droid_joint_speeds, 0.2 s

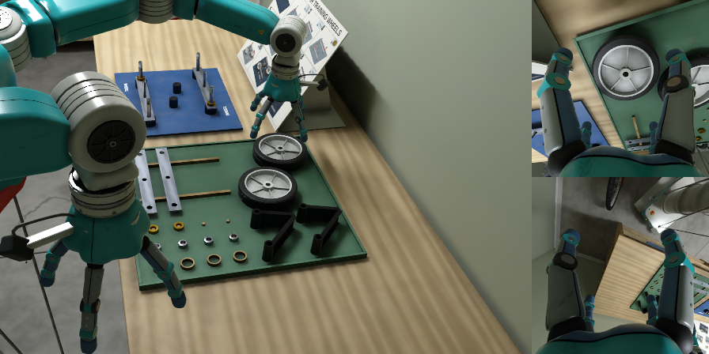R joints 134 57 -115 90 -46 83 130, 461 -211 1174, -1 0 -100, -7 100 0, 126, tips 0 -73 123, 72 0 123, 0 72 123, -72 0 123. L joints 81 72 -91 60 -73 79 -30, 533 530 948, -1 0 -100, 84 -54 -1, 126, tips 0 77 121, 79 0 119, 0 -79 120, -79 0 119. Torso joints 444. Base. Camera 666 -617 1677, -10 79 -61, 98 19 9

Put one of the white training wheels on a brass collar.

[0.00, 0.01, 0.00, 0.00, 0.00, 0.00, 0.00, 0.00, 0.000, 0.000, 0.000, 0.000, 0.000, 0.000, 0.000, 0.000, 0.000, 0.000, 0.000, 0.000, -0.14, -0.28, 0.02, -0.32, 0.02, -0.12, -0.11, 0.00, 0.000, -0.015, 0.006, -0.017, 0.000, 0.006, 0.000, 0.026, 0.014, 0.018, 0.000, 0.007, 0.000, 0.000, 0.000, 0.00]
